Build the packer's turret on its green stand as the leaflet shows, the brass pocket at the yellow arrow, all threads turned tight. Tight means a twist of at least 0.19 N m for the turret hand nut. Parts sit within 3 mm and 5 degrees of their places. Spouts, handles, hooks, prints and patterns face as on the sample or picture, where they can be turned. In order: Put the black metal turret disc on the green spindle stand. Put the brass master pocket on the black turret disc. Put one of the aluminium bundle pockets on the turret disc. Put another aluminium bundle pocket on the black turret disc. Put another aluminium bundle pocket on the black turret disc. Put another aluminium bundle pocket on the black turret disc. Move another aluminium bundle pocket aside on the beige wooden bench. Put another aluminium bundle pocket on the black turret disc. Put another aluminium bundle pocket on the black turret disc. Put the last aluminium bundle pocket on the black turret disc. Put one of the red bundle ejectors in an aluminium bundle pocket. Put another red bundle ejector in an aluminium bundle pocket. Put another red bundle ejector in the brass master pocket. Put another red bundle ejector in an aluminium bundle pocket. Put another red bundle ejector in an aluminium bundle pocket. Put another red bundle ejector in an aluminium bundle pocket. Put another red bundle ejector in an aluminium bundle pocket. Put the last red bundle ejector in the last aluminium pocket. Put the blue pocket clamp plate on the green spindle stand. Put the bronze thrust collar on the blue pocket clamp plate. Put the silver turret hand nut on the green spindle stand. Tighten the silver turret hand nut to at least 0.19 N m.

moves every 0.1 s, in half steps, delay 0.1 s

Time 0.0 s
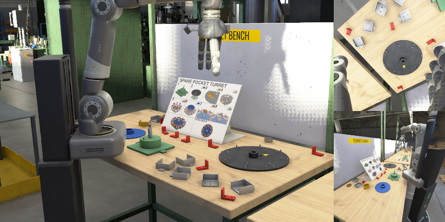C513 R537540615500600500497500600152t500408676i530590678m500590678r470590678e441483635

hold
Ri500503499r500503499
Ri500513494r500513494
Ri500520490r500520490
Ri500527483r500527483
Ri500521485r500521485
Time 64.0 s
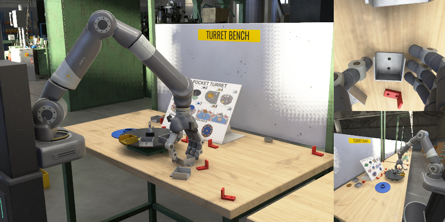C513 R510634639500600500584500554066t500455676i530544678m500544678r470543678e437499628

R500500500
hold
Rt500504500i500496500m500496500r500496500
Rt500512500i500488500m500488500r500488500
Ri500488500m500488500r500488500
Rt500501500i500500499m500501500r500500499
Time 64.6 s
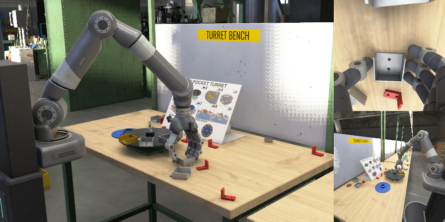C513 R510634639500600500584500554058t500458676i530540678m500540678r470539678e437499629

Rt500504499i500503499m500500499r500500499
Rt500509498i500501499m500497499r500497499
R500498500t500511497i500497499m500494498r500494499
R500486500t500512498i500495500m500492499r500492499
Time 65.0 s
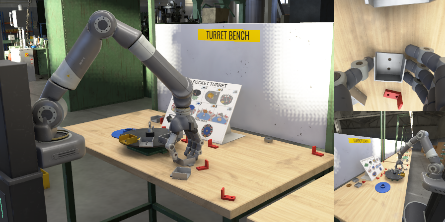C513 R510634639500600500584500554056t500460676i530537678m500540678r470539678e437499629

R500468500t500511498i500496500m500491499r500491499
R497446501i500497500
R492430503
R474416507500498500500
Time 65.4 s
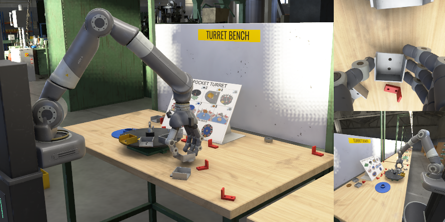C513 R510627639500600500584500554055t500462675i530532677m500540678r470539678e433497628

R454414513500496500500
R427432522500496500500
R407458531
R399478538499496502500
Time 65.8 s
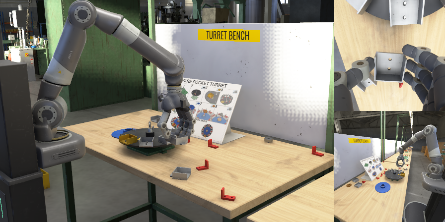C513 R500610642501600500583499556055t500462675i530532677m500540678r470539678e417489628

R398490546
R403496558499496502500
R410496567500494500500
R419494576502494501500
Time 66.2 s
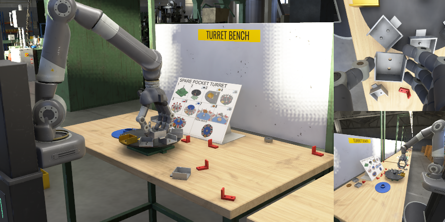C513 R478607652501600500581499558055t500462675i530532677m500540678r470539678e399484628

R427492582501496503500
R436494591499496502500
R442494596500494500500
R453494602502494501500
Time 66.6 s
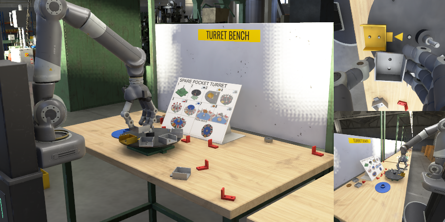C513 R462606670501600499579499562055t500462675i530532677m500540678r470539678e390482628

R465492605
R476496609502496501500
R486498611502496501500
R493506606502496501500
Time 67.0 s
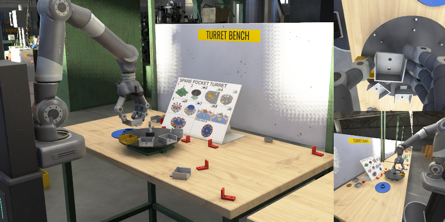C513 R453604693501600500577499564055t500462675i530532677m500540678r470539678e394483633

R498516592
R500534564502498501500
R500546536
R500542513
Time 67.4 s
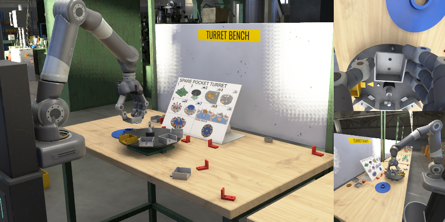C513 R452608713501600499575500566055t500462675i530532677m500540678r470539678e406487643

R500530500
R499516497
hold
hold
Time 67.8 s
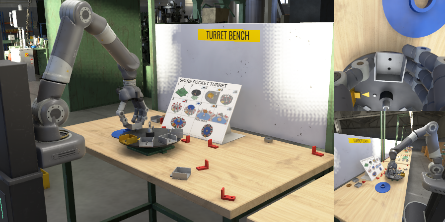C513 R452615715501600500575500566055t500462675i530532677m500540678r470539678e410489646

hold
hold
R501500498499500497500
R501504498
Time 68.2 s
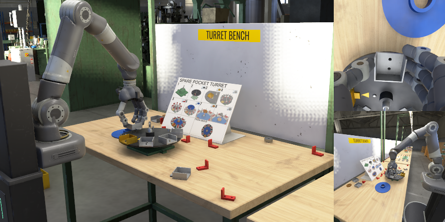C513 R452615715501600500575499566055t500462675i530532677m500540678r470539678e409489646

R501506498
R501510498
R500510500
R500510500
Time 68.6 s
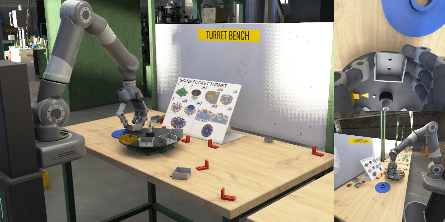C513 R452617714502600500575499566055t500461675i530532677m500540678r470539678e410489647

R500512500
R500510500
R500506500
hold
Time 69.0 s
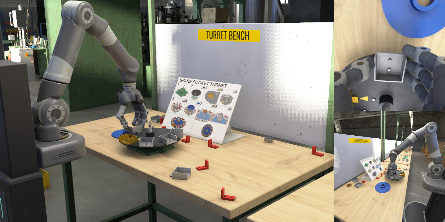C513 R452619714502600500575499566055t500461676i530532677m500540678r470539678e411490648

hold
Rt500507499m500494499r500494499
R500498500t500502500m500499500r500499500
R500496500t500499500i500501500m500501500r500501500
R500494500t500498500i500503500m500502500r500502500
R500486500t500497500i500504500m500503500r500503500
